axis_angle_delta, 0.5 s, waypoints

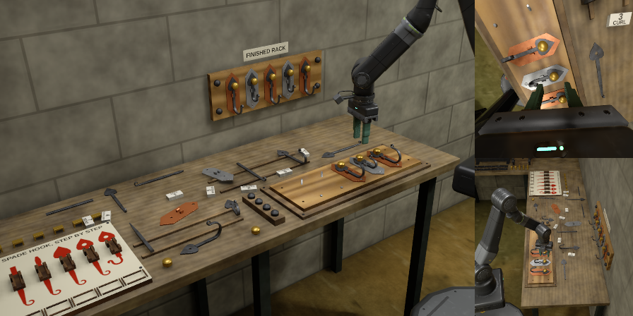R 468 165 914, 0 0 -100, 92 -40 0, 42. Base. Camera -402 1426 1572, 69 -58 -43, -66 -75 -5

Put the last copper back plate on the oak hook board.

position: 0.0 -0.2 0.6; rotation: -0.53 0.84 0.04 0.1
base: 0.1 0.3 0.0
